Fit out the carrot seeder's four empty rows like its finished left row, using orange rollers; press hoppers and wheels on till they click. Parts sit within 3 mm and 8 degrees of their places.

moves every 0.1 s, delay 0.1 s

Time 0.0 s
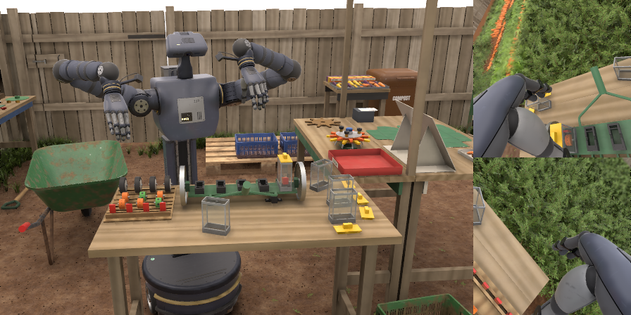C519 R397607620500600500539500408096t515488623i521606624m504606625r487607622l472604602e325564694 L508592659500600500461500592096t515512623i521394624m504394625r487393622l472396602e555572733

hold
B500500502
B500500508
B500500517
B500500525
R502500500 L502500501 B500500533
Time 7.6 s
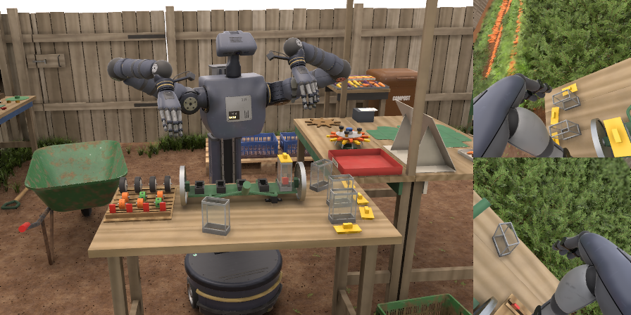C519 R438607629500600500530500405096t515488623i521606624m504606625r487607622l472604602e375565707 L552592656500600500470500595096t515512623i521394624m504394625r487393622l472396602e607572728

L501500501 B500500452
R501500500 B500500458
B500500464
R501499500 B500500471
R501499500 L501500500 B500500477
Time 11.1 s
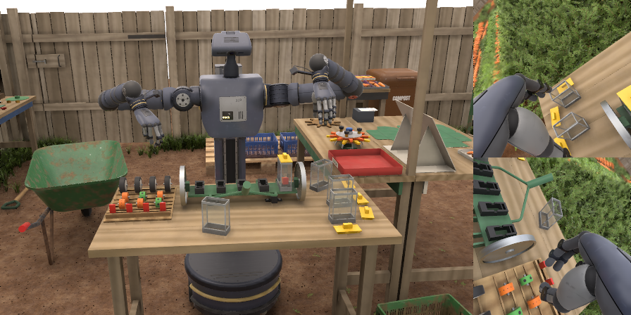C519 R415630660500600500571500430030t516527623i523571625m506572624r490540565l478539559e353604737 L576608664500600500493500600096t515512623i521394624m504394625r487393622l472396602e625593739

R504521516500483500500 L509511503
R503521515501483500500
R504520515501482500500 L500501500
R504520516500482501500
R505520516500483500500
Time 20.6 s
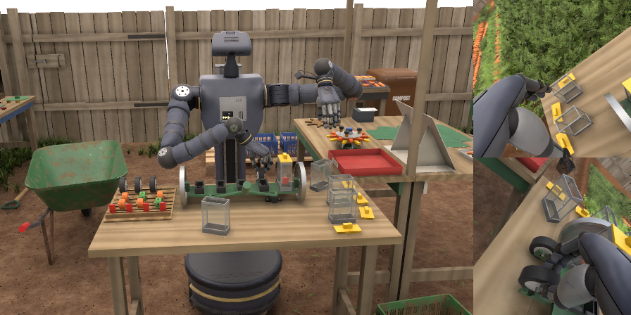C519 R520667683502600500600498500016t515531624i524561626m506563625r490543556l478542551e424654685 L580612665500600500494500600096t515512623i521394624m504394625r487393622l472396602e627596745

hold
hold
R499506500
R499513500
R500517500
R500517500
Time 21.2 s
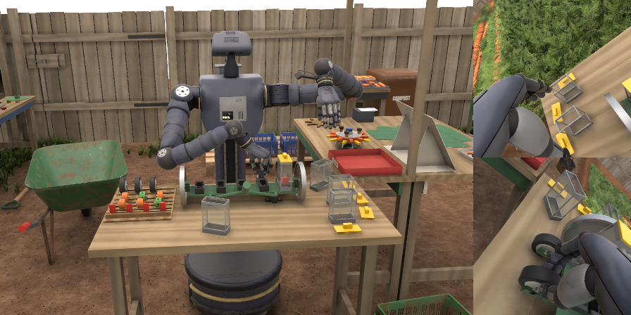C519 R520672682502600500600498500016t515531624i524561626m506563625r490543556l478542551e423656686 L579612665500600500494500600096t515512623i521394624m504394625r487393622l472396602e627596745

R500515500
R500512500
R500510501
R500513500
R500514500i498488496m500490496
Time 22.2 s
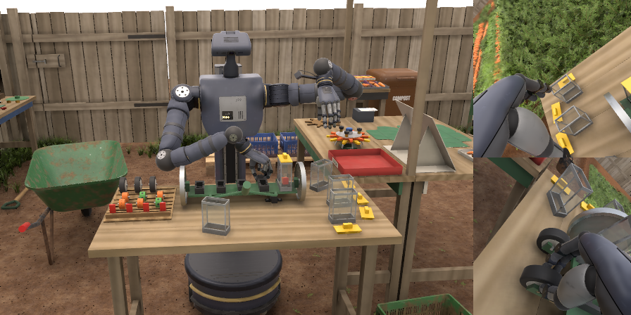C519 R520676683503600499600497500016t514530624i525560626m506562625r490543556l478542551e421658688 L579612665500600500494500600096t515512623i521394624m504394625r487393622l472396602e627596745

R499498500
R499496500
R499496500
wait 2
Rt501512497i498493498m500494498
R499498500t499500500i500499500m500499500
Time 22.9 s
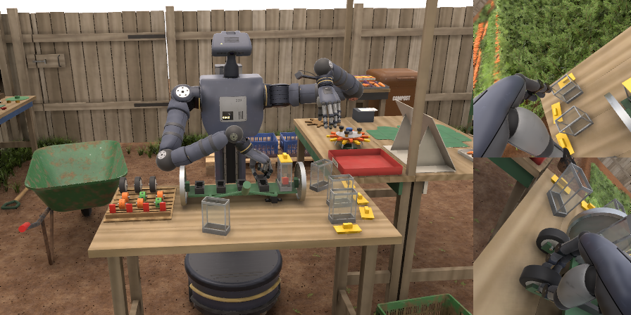C519 R520675682502600500600498500017t515530624i525561626m507563625r490543556l478542551e422658688 L580612665500600500494500600096t515512623i521394624m504394625r487393622l472396602e627596745

Rt500499500i500501500m500501500
Rt500498500i500503500m500503500
Rt500497499i500503499m500503499
R500500500t500493499i500510499m500507499r500499502l500499501
Rt501490500i499513499m500511500r500500504l500498504
R500499501i499510499m500508500r500499504l500499503
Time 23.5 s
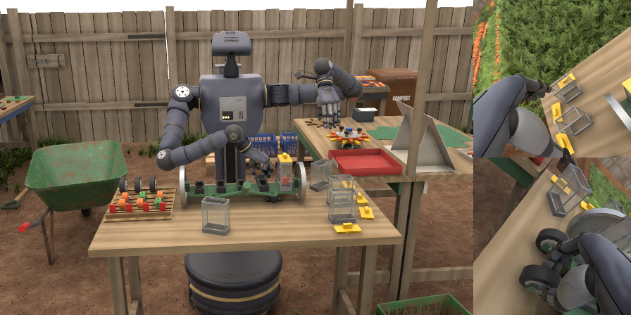C519 R520675682503600500600497500026t514526624i525567626m507568625r490543557l478541551e422657688 L579612665500600500494500600096t515512623i521394624m504394625r487393622l472396602e627596745

R500493501i499504500l501499506
R499485500r500497504
R495476500r500498504l501499504
R487471500r500499504
R474477499r500500502e483492498
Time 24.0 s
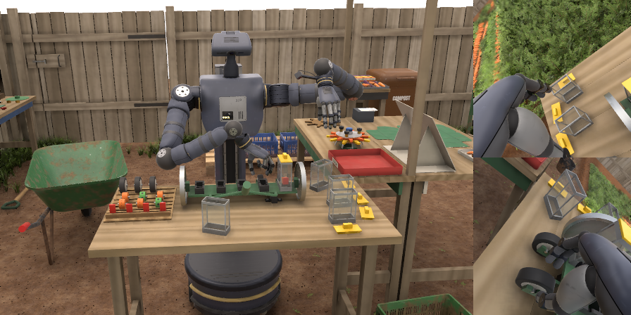C519 R519669683503600500600497500043t515517624i524576625m507575625r490540563l479539559e422655685 L580612665500600500494500600096t515512623i521394624m504394625r487393622l472396602e627596745

R461486499r500500502e469496505
R453493499500499501500e459496510
R450495499
R450496499
R451497499501499501500
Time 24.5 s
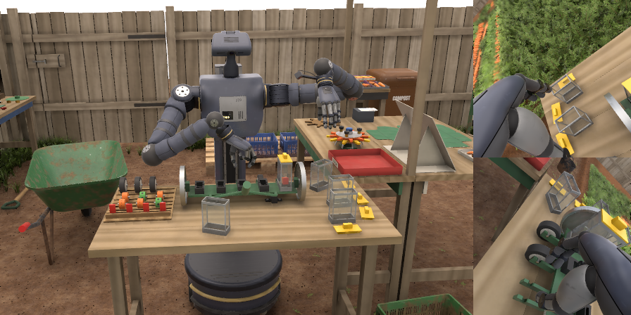C519 R498661682502600499600498501043t515517624i524576625m507575625r490540566l479539559e404651689 L579612665500600500494500600096t515512623i521394624m504394625r487393622l472396602e627596745

R450497498501498501500
R450496498
R450496499
R450497499500499500500
R450497498500499501500
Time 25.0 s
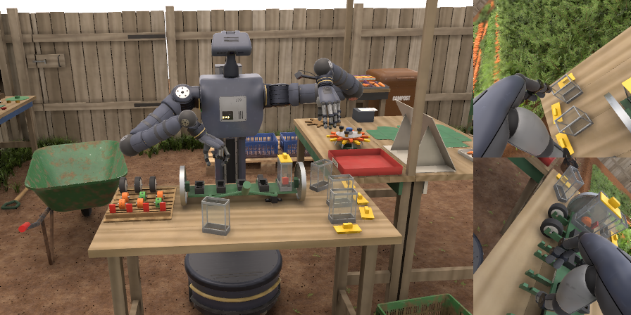C519 R471659682502600500600498503043t515517624i524576625m507575625r490540566l479539559e379644703 L579612665500600500494500600096t515512623i521394624m504394625r487393622l472396602e627596745

R450496498
R450496498500499501500
R450497499
R450498499
R450500499501499501500
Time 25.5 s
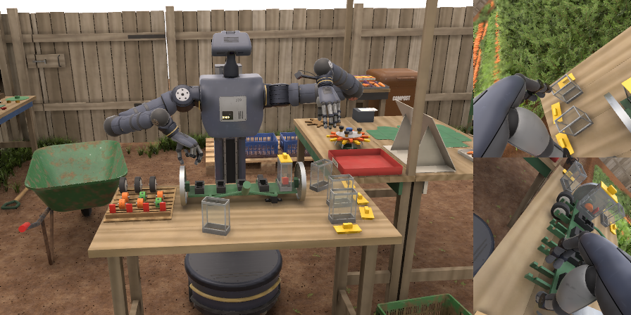C519 R443657681501600499600499504043t515517624i524576625m507575625r490540566l479539559e359626725 L579612665500600500494500600096t515512623i521394624m504394625r487393622l472396602e627596745

R450501499
R451503498500499501500
R453505498
R457507499500499500500
R468509499
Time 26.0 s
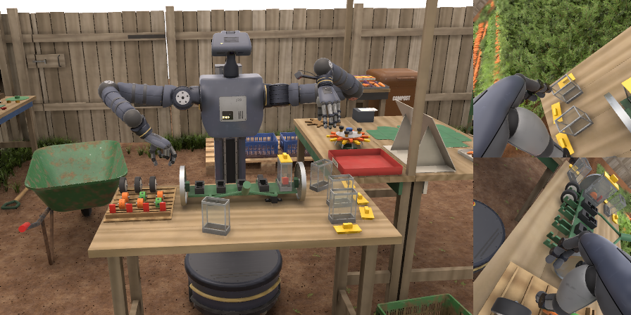C519 R414658680500600500600500505043t515517624i524576625m507575625r490540566l479539559e354588743 L580612665500600500494500600096t515512623i521394624m504394625r487393622l472396602e627596745

R480511499
R490508500 L500500500
hold
hold
hold
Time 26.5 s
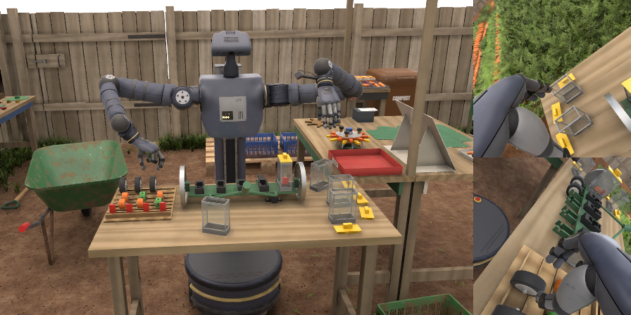C519 R406662680501600500600499506043t515517624i524576625m507575625r490540566l479539559e354587743 L580612665500600500494500600096t515512623i521394624m504394625r487393622l472396602e627596745

R501512500t500505500i500496500m500496500
R501524500i500495500m500495500
R500526500t500505500i500495500
R500522501t500505500i500495500m500495500
R501515501i500495500m500495500
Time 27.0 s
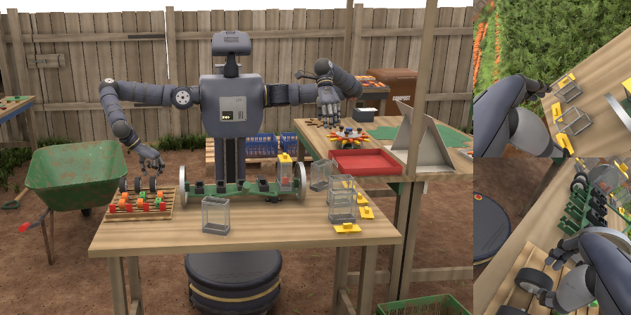C519 R406670680500600501600500506034t515522625i524571625m507571625r490540566l479539559e353592741 L579612665500600500494500600096t515512623i521394624m504394625r487393622l472396602e627596745

R500508500t500504500i500495500m500495500
R500504500t500505500i500494500m500495500
R500501500t500505500i500494500m500495500
Rt500505500i500494500m500495500
Rt500501500i500499500m499500500
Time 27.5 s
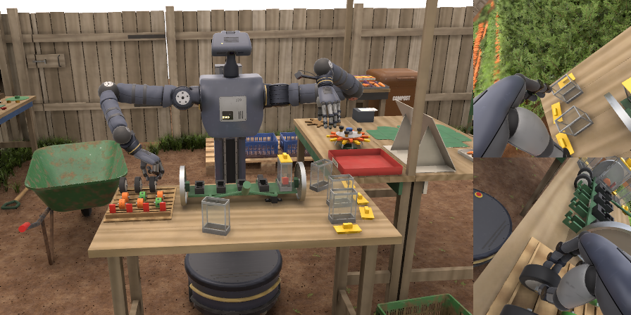C519 R406674680500600500600500506020t515528625i524563626m507563625r490540566l479539559e353595741 L580612665500600500494500600096t515512623i521394624m504394625r487393622l472396602e627596745

Rt500509497i499496498m499497498r500500499l500500499
Rt501518494i499492497m499493497r500500497l500500498
R500500500t502524492i498489496m500490496l501500497
Rt502522492i498489496r500500497
Ri498488496m500489495r500500497l501501497
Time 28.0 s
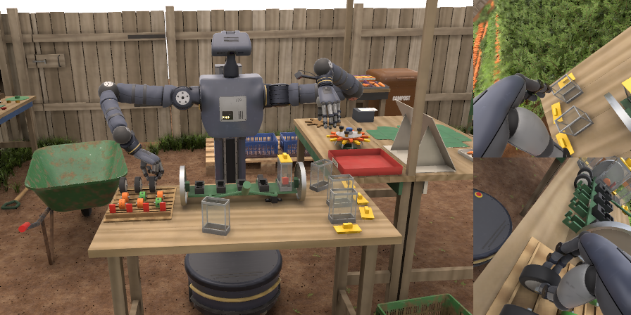C519 R406674680500600500600500506017t515530624i524562625m506563625r490540564l479539557e353595741 L579612665500600500494500600096t515512623i521394624m504394625r487393622l472396602e627596745

Rr500500497
R500498500t502521493r500500497l500500498
R500492500r500500497l500500498
R501484500
R506473500
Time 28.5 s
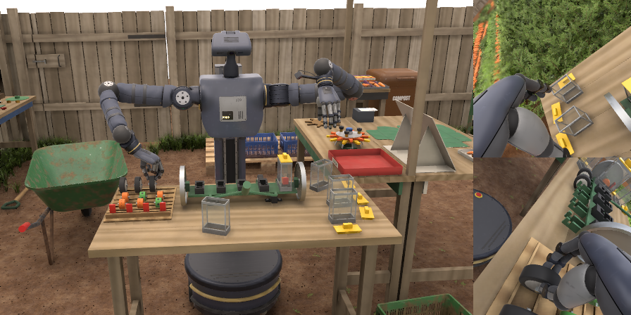C519 R406672680500600500600500506017t515531624i524562625m507562625r490540559l479540553e353593741 L579612665500600500494500600096t515512623i521394624m504394625r487393622l472396602e627596745

R512465501r500501498l500501498
R522463501
R531465501
R535468500r499502499l500501499
R536471500
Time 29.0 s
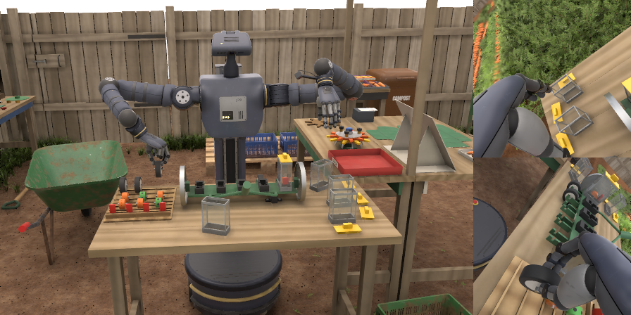C519 R415655681500600500600500506017t515530624i524562625m507562625r491541557l479541551e353591742 L580612665500600500494500600096t515512623i521394624m504394625r487393622l472396602e627596745

R536473501e505573470
R537475500e514576459
R542480499
R547489501
R549499501
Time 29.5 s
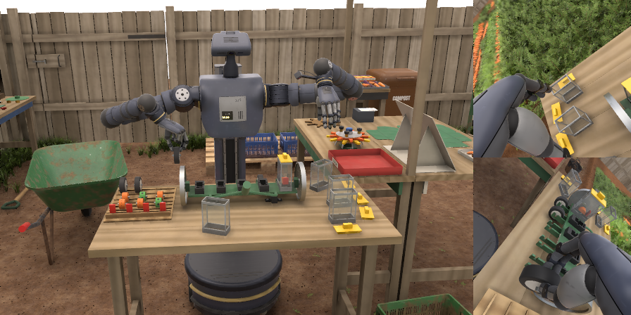C519 R436641680500600500600500506016t515530624i524562625m507562625r490542556l478542551e358623724 L579612665501600500494500600096t515512623i521394624m504394625r487393622l472396602e627596745

R548507501
R547512501
R547515502
R547516501
R548516501t503522492r500501500
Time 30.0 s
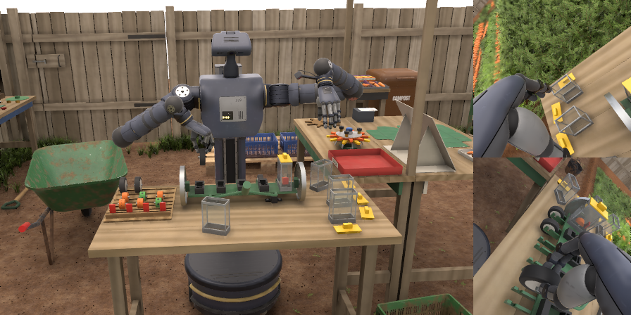C519 R462645681500600501600500506016t515530624i524562625m507562625r490542556l478542551e376637701 L579612665501600500494500600096t515512623i521394624m504394625r487393622l472396602e627596745

R548517501
R547517501
R544517501
R541518501
R532519501
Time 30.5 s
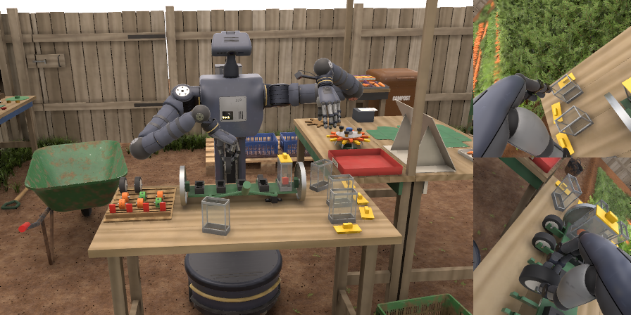C519 R491656681500600501600500506016t515531624i524562625m507562625r490543556l478542551e401647687 L580612665501600500494500600096t515512623i521394624m504394625r487393622l472396602e627596745

R521518501
R509512500
R502504500
hold
hold
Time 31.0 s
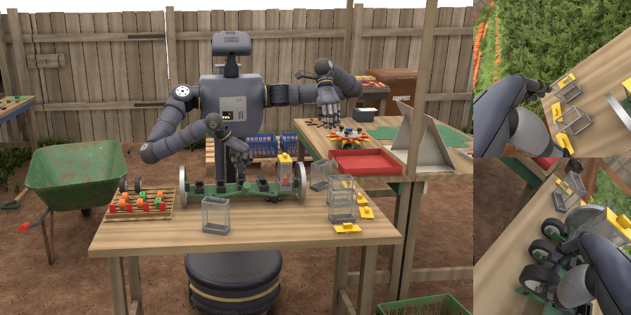C519 R499662681500600500600500506016t515531624i524562625m507562625r490543556l478542551e405650687 L580612665500600500494500600096t515512623i521394624m504394625r487393622l472396602e627596745

hold
hold
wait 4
R500500500500501499500
R500500501500502498500
R500501501
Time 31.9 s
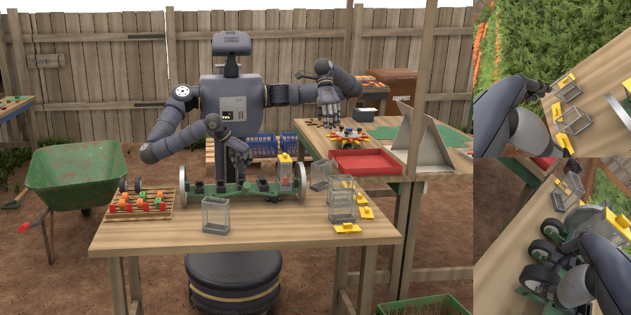C519 R499662681502600500600498505016t515531624i524562625m507562625r490543556l478542551e404650688 L580612665500600500494500600096t515512623i521394624m504394625r487393622l472396602e627596745

R500502500
R500504500
R500504500
R500504500
R500504501
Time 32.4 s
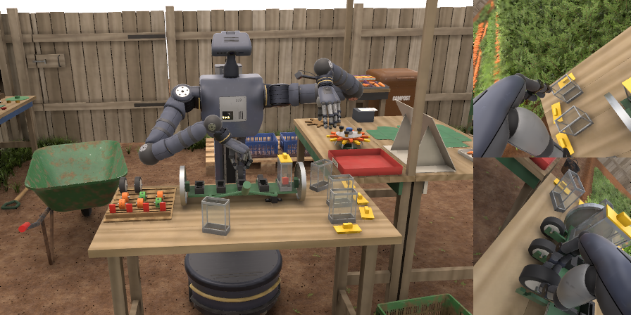C519 R499664681502600500600498504016t515531624i524562625m507562625r490543556l478542551e404651689 L580612665500600500494500600096t515512623i521394624m504394625r487393622l472396602e627596745

R499504501
R499504500
R500504500
R500504500
hold
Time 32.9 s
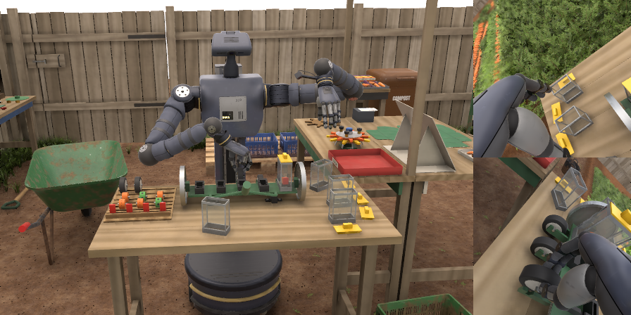C519 R499667681502600500600498505016t515531624i524562625m507562625r490543556l478542551e403652690 L580612665500600500494500600096t515512623i521394624m504394625r487393622l472396602e627596745

hold
R500506500
R500513500
R500517500
R500517500
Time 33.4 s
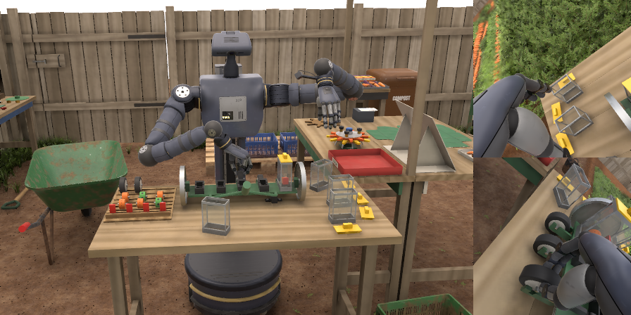C519 R499671681502600500600498504016t515531624i524562625m507562625r490543556l478542551e403654691 L580612665500600500494500600096t515512623i521394624m504394625r487393622l472396602e627596745

R500515500
R500512501
R499510501
R499512500
R499514499
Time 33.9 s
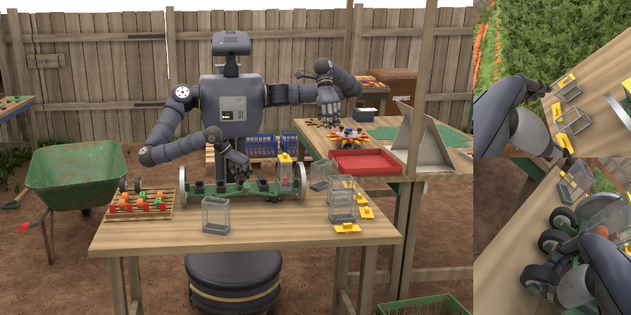C519 R499676681503600500600497505016t515531624i524562625m507562624r490543556l478542551e401656694 L579612666500600500494500600096t515512623i521394624m504394625r487393622l472396602e627596745

R499514499
hold
hold
R499505500
R499500500
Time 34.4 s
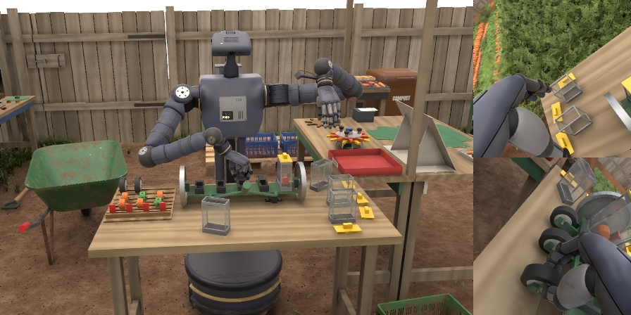C519 R499677681503600500600497505016t515530624i524561625m507561624r490543556l478542551e401656695 L579612665500600500494500600096t515512623i521394624m504394625r487393622l472396602e627596745

R499497499
R499494500
hold
R500497501
hold
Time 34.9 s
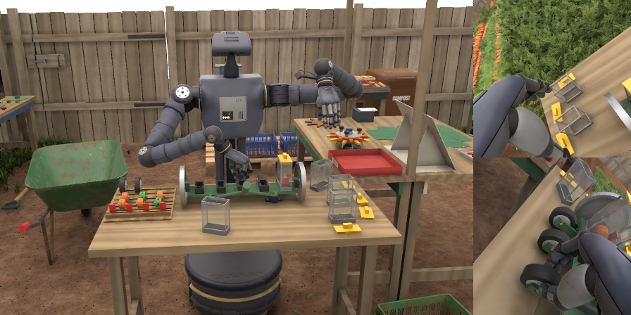C519 R499675681502600500600498504017t515530624i524561625m507562624r490543556l478542551e402656694 L580612665500600500494500600096t515512623i521394624m504394625r487393622l472396602e627596745

hold
R500503500t502526490i498487495m499488495
R500507500t503531487i498484494m498485494
R500510500t503532487
R499511500t504532486i497484494
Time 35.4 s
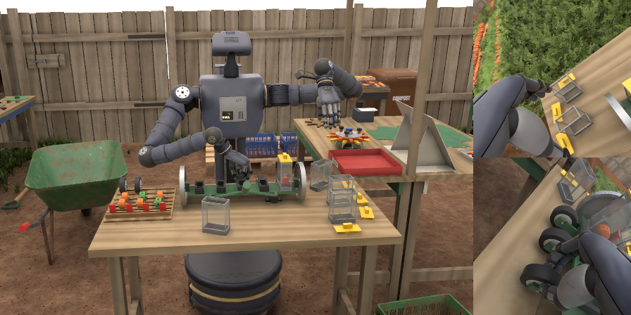C519 R499676681502600500600498505016t515530624i524561625m506561624r490543556l478542551e401656694 L580612665500600500494500600096t515512623i521394624m504394625r487393622l472396602e627596745

R499513500t504533486
R499514499
R499514499
R499513499
R499508499
R499502499
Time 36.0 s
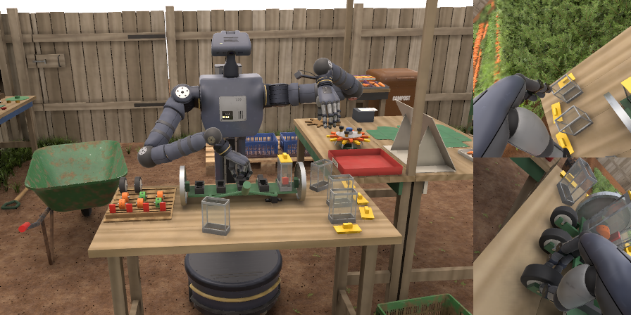C519 R499677681503600499600497505016t515530624i523561625m505561624r490543556l478542551e401656695 L579612666501600500494500600096t515512623i521394624m504394625r487393622l472396602e627596745

R499497499
R499495499
R499495500
R499495500
hold
hold
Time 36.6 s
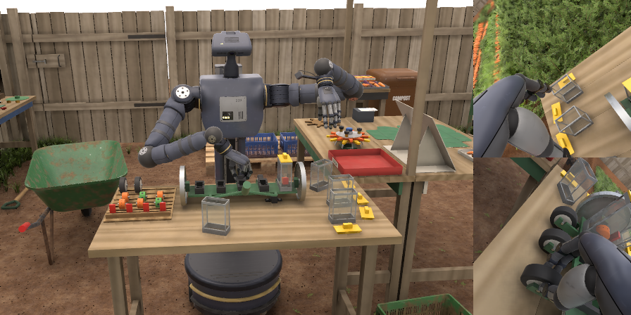C519 R499676681502600501600498505016t515531624i523562625m505562625r490543556l478542551e402656694 L580612665500600500494500600096t515512623i521394624m504394625r487393622l472396602e627596745

R499496500t502517495i499491497m500492497
Rt500501500i500500501m500499500
R499497499t500499500i500502500m500501500
Rt500498500i500502500m500502500 L499500500
Rt500497499i500503499m500503499 L500500500
R500499500t500492499i500507499m500507499r500499502l500499501 L500500500
Rt500489500i500511499m500512499r500500504l501498505
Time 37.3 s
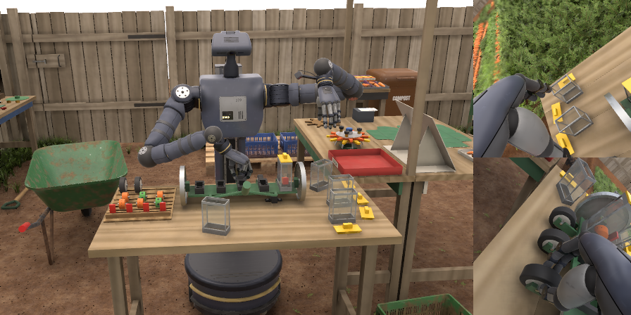C519 R498675681502600500600498504022t515528624i523565626m505565626r490543556l478542551e401656694 L580612665500600500494500600096t515512623i521394624m504394625r487393622l472396602e627596745

R500499501i500509500m501509500r500499504l500499504
R500493501r500497504l500499503
R499484500t500499500r500498504l500499504
R493475500r500499505l501499504
R485471500
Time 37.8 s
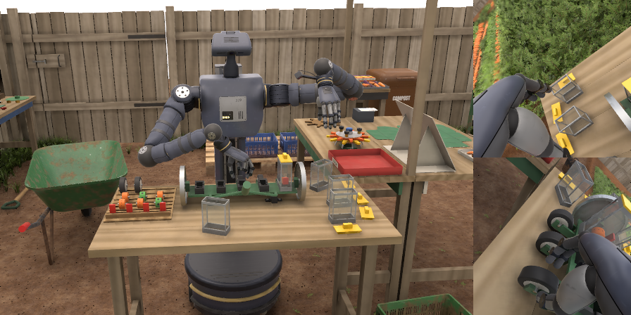C519 R498672681502600500600498505043t515518624i523576625m506576625r490540562l478539556e402654692 L580612665500600500494500600096t515512623i521394624m504394625r487393622l472396602e627596745

R471476499
R459485499l500500501
R451491499
R448493499
R448494499500499501500
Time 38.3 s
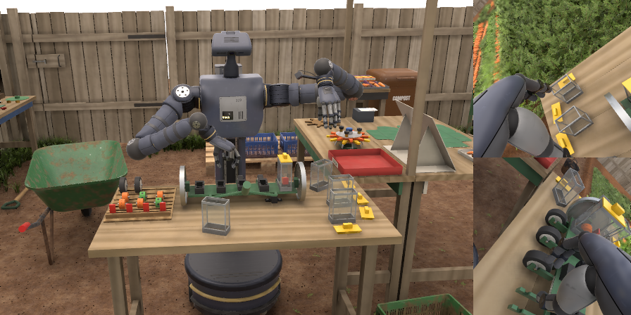C519 R481661681502600500600498504043t515518624i523576625m506576625r490540566l478539559e387646696 L580612665500600500494500600096t515512623i521394624m504394625r487393622l472396602e627596745

R449494498
R448494498
R448494499
R448495499
R448495498
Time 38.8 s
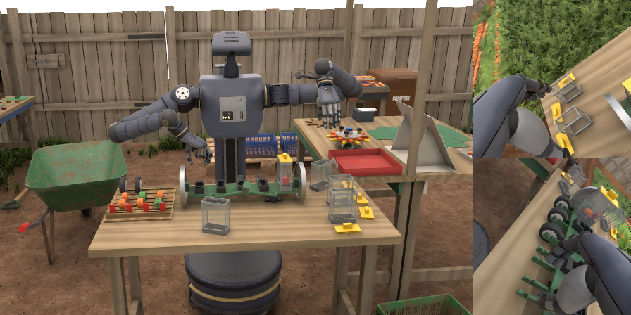C519 R452657680502600500600498505043t515518624i523576625m506576625r490540566l478539559e364633717 L580612665500600500494500600096t515512623i521394624m504394625r487393622l472396602e627596745

R448497498
R448499499500499501500
R447501499
R447502499
R447503499500500501500
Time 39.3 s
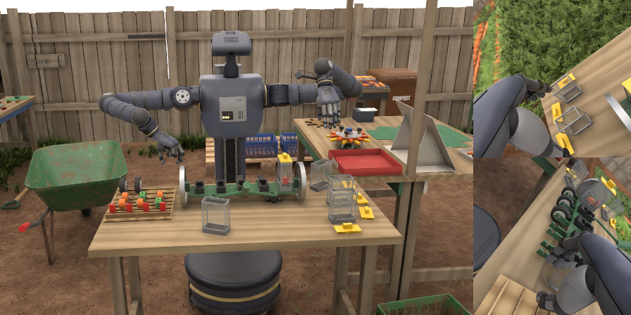C519 R424656680501600500600499506043t515518624i523576625m506576625r490540566l478539559e352602738 L579612665500600500494500600096t515512623i521394624m504394625r487393622l472396602e627596745

R448503498
R450505498500499501500
R454508499
R467511500
R480511500
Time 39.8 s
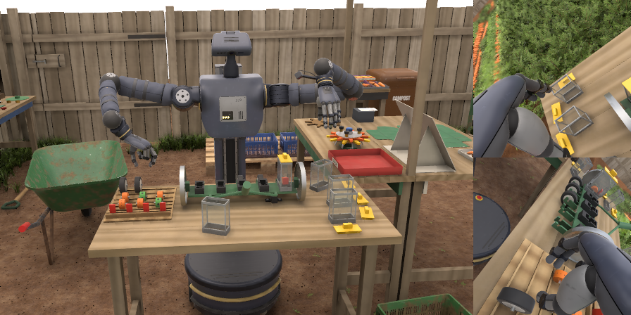C519 R394659679501600499600499506043t515518624i523576625m506576625r490540566l478539559e354586746 L579612665500600500494500600096t515512623i521394624m504394625r487393622l472396602e627596745

R491507500
hold
hold
hold
hold
